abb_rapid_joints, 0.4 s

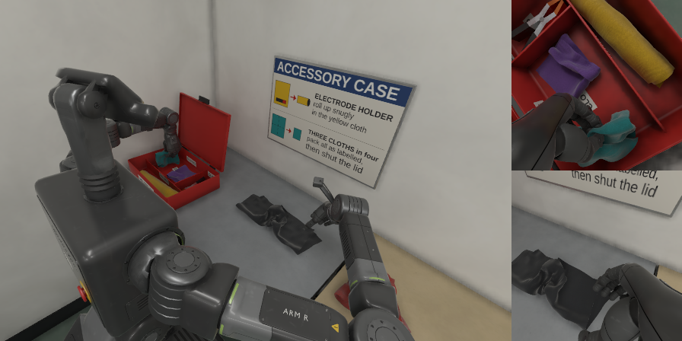R joints 79 66 -73 103 92 -56 40, 498 -232 974, -18 48 -86, 98 11 -14, 60, tips 14 9 124, 21 84 125, 4 84 125, -13 85 122, -28 87 109. L joints 81 65 -80 60 79 -86 -97, 469 617 896, 3 69 -72, 3 72 69, 0, tips 15 -49 121, 21 -61 126, 4 -59 125, -12 -55 122, -27 -57 110. Torso joints 277. Base. Camera -86 -470 1559, 64 54 -55, 67 -74 5
T_ROB_R: MoveAbsJ [78.6,65.6,-72.9,102.9,92.1,-56.0,39.9], vmax, fine, tool0;
T_ROB_R: g_MoveTo 60.0;
T_ROB_R: Set_thumb [14.5,9.2,124.3];
T_ROB_R: Set_index [21.3,84.2,125.2];
T_ROB_R: Set_middle [3.8,84.2,125.0];
T_ROB_R: Set_ring [-12.9,84.9,121.9];
T_ROB_R: Set_little [-27.7,86.8,109.4];
T_ROB_L: MoveAbsJ [81.4,64.7,-80.1,60.1,79.3,-86.0,-96.7], vmax, fine, tool0;
T_ROB_L: g_MoveTo 0.0;
T_ROB_L: Set_thumb [15.2,-48.7,121.0];
T_ROB_L: Set_index [21.2,-60.8,125.5];
T_ROB_L: Set_middle [4.0,-58.8,124.6];
T_ROB_L: Set_ring [-12.2,-54.7,121.9];
T_ROB_L: Set_little [-27.2,-57.0,109.5];
Set_torso [277.3];
Set_base [0.0,0.0,0.0];

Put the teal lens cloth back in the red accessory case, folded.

T_ROB_R: g_MoveTo 60.2;
T_ROB_R: Set_thumb [14.6,9.0,124.3];
T_ROB_R: Set_index [21.2,84.3,125.2];
T_ROB_R: Set_middle [3.8,84.4,125.1];
T_ROB_R: Set_ring [-12.9,85.1,122.0];
T_ROB_R: Set_little [-27.6,86.8,109.4];
T_ROB_L: MoveAbsJ [78.7,64.7,-79.6,64.7,80.7,-84.9,-92.1], vmax, fine, tool0;
T_ROB_L: Set_thumb [17.1,-57.2,117.6];
T_ROB_L: Set_index [20.3,-49.6,121.3];
T_ROB_L: Set_middle [4.6,-55.6,123.3];
T_ROB_L: Set_ring [-12.2,-55.5,121.9];
T_ROB_L: Set_little [-27.1,-56.9,109.5];
Set_base [-0.1,0.0,0.0];
